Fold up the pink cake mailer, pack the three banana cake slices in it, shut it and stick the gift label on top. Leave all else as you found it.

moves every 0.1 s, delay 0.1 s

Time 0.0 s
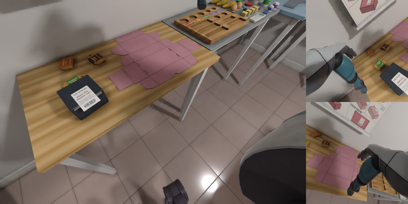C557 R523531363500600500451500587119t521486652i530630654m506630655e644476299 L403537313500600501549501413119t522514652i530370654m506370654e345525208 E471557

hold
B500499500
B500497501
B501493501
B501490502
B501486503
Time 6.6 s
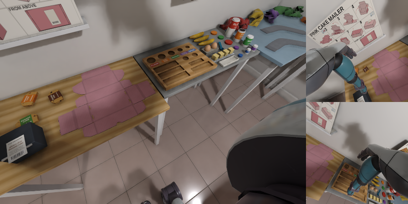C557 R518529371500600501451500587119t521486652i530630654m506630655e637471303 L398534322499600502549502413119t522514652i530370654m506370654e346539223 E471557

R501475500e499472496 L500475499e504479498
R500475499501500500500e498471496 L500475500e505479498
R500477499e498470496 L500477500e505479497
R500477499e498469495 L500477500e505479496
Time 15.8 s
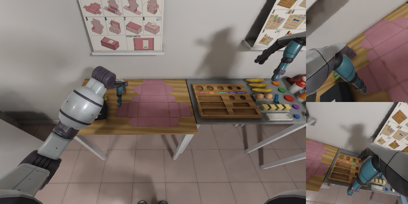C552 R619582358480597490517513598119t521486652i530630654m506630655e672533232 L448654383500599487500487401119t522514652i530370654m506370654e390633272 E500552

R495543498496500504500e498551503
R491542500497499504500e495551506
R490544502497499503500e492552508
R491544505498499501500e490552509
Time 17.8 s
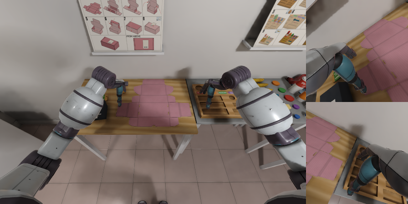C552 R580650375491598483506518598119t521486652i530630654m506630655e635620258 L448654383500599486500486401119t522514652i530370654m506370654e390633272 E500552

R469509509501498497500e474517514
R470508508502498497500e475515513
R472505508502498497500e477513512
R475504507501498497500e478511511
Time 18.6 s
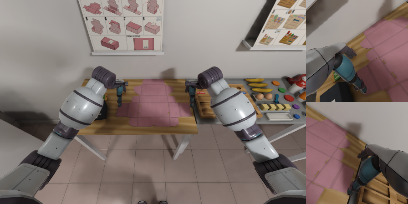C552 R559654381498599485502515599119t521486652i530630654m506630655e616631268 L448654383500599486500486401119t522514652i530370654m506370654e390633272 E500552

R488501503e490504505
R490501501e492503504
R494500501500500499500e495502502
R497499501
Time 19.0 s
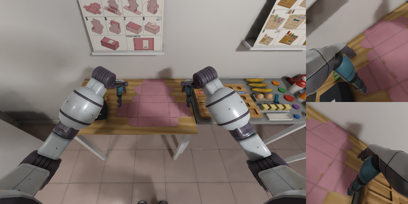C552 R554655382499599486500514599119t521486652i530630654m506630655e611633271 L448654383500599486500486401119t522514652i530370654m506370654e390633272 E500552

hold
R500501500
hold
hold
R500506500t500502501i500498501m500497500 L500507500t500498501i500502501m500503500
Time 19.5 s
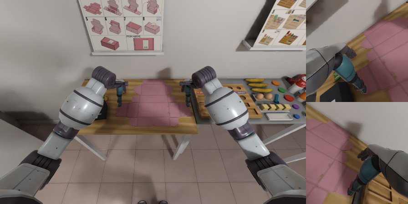C552 R554655383500599486500514599119t521486652i530630654m506630655e610633271 L448654383500599486500486401119t522514652i530370654m506370654e390633272 E500552

R500513500t500506501i500494501m500494500 L500514499t500494501i500506501m500506500
R500518499t500509501i500491501m500491500 L500519498t500491501i500509501m500509500
R500517499501500500500t500510501i500490500m500490500 L500517499t500490501i500510500m500510500
R499516500t500510500i500491500m500489500 L500517499t500490500i500509500m500511500
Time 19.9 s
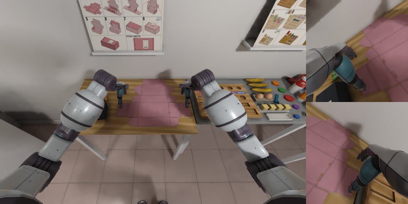C552 R554660382500599486500514599107t522494653i530621655m506622654e610634270 L448659383500599486500486401107t522506653i530379655m506378654e390634270 E500552

R499516500t500510500i500491500m500489500 L500517499499500501500t499490500i500509500m500511500
R500516500t500510500i500490500m500489500 L499517499t499490500i500510500m500511500
R500517499t500510500i500490500m500490500 L500517499500500500500t500490500i500510500m500505500
R500516499i500497500m500498500 L500516499t500494500i500502500
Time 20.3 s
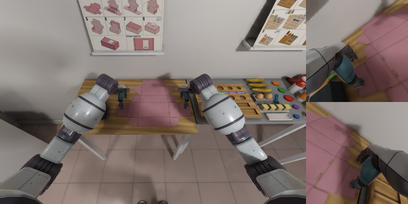C552 R553666383500599486500514599081t522507653i530608655m506608654e609635267 L448666383499599485500485401081t521493653i530392655m506392654e391635268 E500552

R500513500t500499500m500499500 L500514499t500502500i500499500m500501500
R501512500t500499500i500498500m500498500 L500512500t500501500i500502500m500505500
R500512499t500502500i500498500m500499500 L500512498t500498500i500501500m500501500
R500508493t500513500i500492500m500496500 L500508493t501486500i500507500m500503500
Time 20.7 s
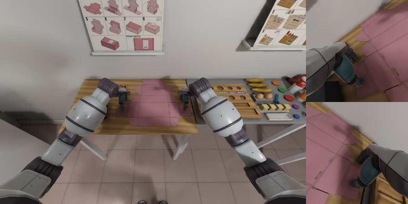C552 R554672382500599486500514599074t522510653i530605655m506605654e609637266 L448671383500599486500486401076t521491653i530395655m506395654e392636266 E500552

R500504487t500501500i500499500m500499500 L500507485t501476498i500514499m500506499
R500503481t500503500i500496500m500497500 L500507479t501478497i500517499m500508499
R500503479t500495500i500501500m500501500 L500506477t499510500i501500500m500499500
R500503478i500499500 L500505478m500496501
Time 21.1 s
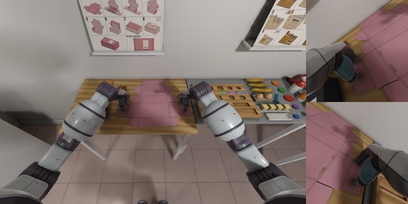C552 R553673378500599488500512599067t522515654i530604655m506603655e610638262 L448672378500599488500488401045t522468652i530405654m506401654e390637262 E500552

R500503479m500501500 L500505478i500491501
R500503479498499499500i500498500 L500506477i500496500
R500503479i500497500 L500506476i500498500m500502500
R500503478i500496500m500499500 L500506477m500504500
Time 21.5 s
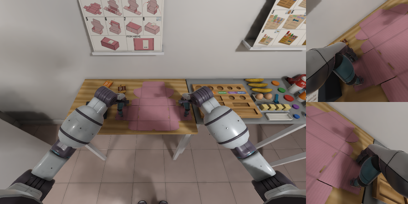C552 R553673369500599488500512599072t522513654i530606655m506604654e613638255 L448672370500599489500489401073t521487653i530395654m506393654e387638255 E500552

R500503479498500500500 L500506477i500500501m500505500
R500503479i500495500 L500506477i500501501
R501503481 L499505479m500506501
R502501492 L498504491i500507500
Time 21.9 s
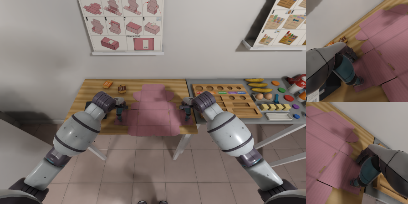C552 R553673361500599489500511599071t522512654i530604654m506603654e616639248 L448672361500599489500489401074t521488653i530389655m506397654e384639248 E500552

R503496505 L496500503i500509500m500501500
R503482509 L497485508i500509500m500499500
R501468506i500501500 L498471505i500506500m500498500
R500473500i500502500 L500473501i500501500m500498500
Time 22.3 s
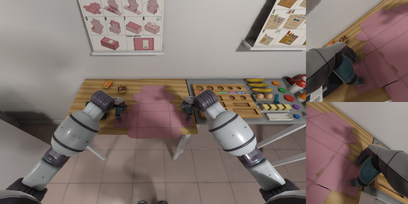C552 R555668361500599487500513599069t522512654i530601655m506603654e617638247 L447668360500599487500487401069t521488653i530399655m506399655e383638248 E500552

R500490498 Li500498500
hold
Ri500501500
Li500499500
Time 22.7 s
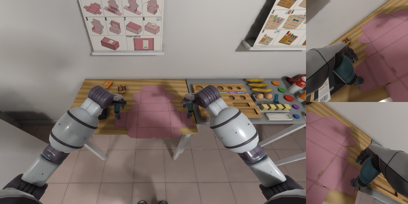C552 R555663361500599487500513599070t522512654i530602655m506603654e617637251 L447663361500599486500486401070t521488653i530398655m506397655e383637251 E500552

hold
L500501500
R500502499 L500501500
hold
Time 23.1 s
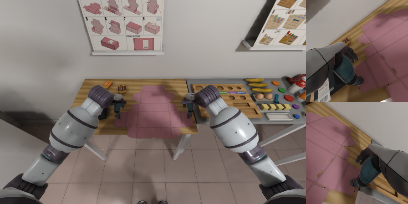C552 R555663361500599487500513599070t522512654i530603655m506603654e617637251 L447663361500599486500486401070t521488653i530397655m506397655e383637252 E500552

hold
hold
R490503490504496502500t500501500i500498500m500498500e506500487 L504500500500507498500
R481505480509492504500t500504500i500495500m500495500 L508498501500515497500
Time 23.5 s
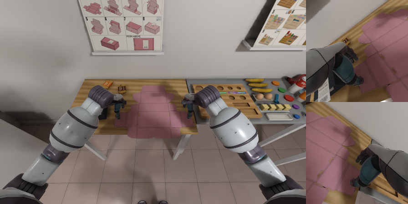C552 R554664361500599487499513599070t522512654i530603655m506603654e617637251 L447664361500599486500486401070t521488653i530397655m506397655e383637251 E500552

R477506474512489505500t500508500i500491500m500492500 L510497502500520496500
R479504476513488506500t500510500i500490500m500490500 L511496503499520495500
R480505477514488506500t500511500i500494500m500494500 L510497504499520495500
R480506477514488506500i500495500m500495500 L511498505499520495500
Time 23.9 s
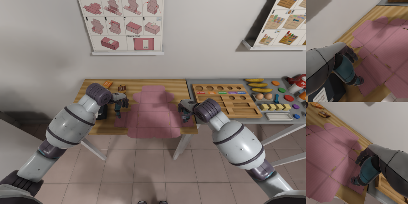C552 R545665352494600503484496599051t522521654i530593655m506593654e621637238 L451662362501599485473486405070t521488653i530397655m506397655e380634254 E500552

R480506477514487507500t500503500i500496500m500496500 L511497505499520494500
R481505477514487507500t500501499i500498500m500499500 L511497506499520494500
R482505476514487507500t500507498i500495499m500497499 L510497506500520495500
R481506476514487507500t500501500i500499500m500499500 L511498507500520495500
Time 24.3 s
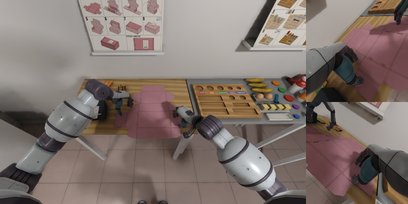C552 R537667344484597521468475591042t522527653i530589655m506590654e626634222 L456661364503599483446488417070t521488653i530397655m506397655e378630259 E500552

R482507476515487507500t500505500i500497500m500498500 L511498508499519495500
R482507476515488506500t499498501i500502501m500500501 L512498508499519495500
R482507476514488506500i500501500 L512497509499519495500
R482507476514487507500 L512498509499520495500
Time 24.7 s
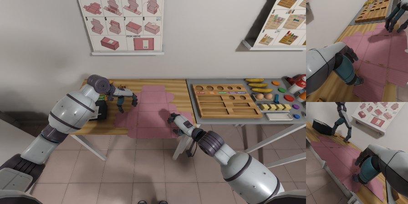C552 R528669335471589536456455577037t522530653i530587655m506588655e630630210 L461660367504598482425491435070t521488653i530397655m506397655e379628267 E500552

R483507476514487507500 L513499510499520495500
R483508476513487506500t500499500 L514499510499520495500
R479511473511489505500 L514499510499519495500
R477512472508492505500t502495500 L514498511499519495500
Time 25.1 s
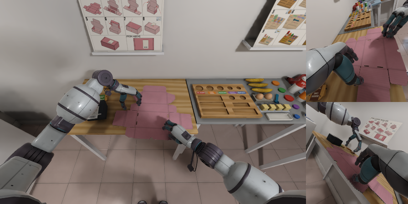C552 R521670325458578546448438558036t519532653i530588654m506588655e635625206 L466659370505598480409496459070t521488653i530397655m506397655e383626277 E500552

R483509480504495503500t503494501 L514498511499519495500
R493504492 L515498512500520496500
Rt502496501 L515499512500520496500
L516500512499518496500
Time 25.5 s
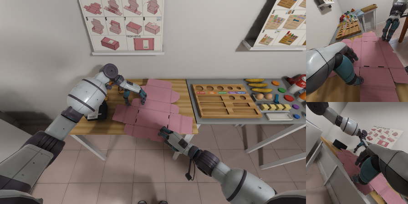C552 R515672319453574548447433551040t521528653i530588654m506588655e635625204 L472659375505597478401502486070t521488653i530397655m506397655e392624288 E500552

L511505510497511497500
L505510507496505499500
Rt500497500 L501515504495501500500
L501514505495500499500
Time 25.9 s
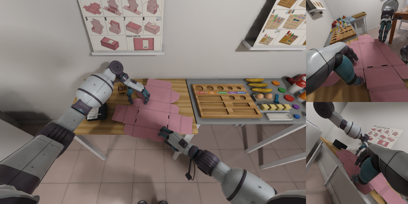C552 R515672319452574547447433552039t522528653i530588654m506588655e635625204 L476661378505596473400506500070t521488653i530397655m506397655e400621296 E500552

Rt500496500 L502514506496500499500
Rt500496501 L502514506496500500500
L501509504
L501504502499500500500
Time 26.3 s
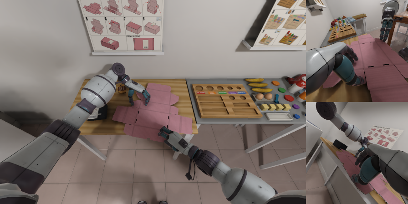C552 R515672319452574547447433552039t522529653i530588654m506588655e635624204 L476667380506594467400507500070t521488653i530397655m506397655e404621299 E500552

Rt499495501 L500500500
hold
Lt501499500m500499500
hold
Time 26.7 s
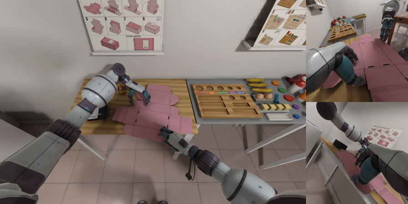C552 R515672319452574547447433552039t522529653i530588654m506588655e635624204 L477667380506594467400507500070t521487653i530397655m506397655e405621300 E500552

hold
Rt499494500
hold
Lm499500499
Rt499494501e495504496
Lt499500500
Lm500500501
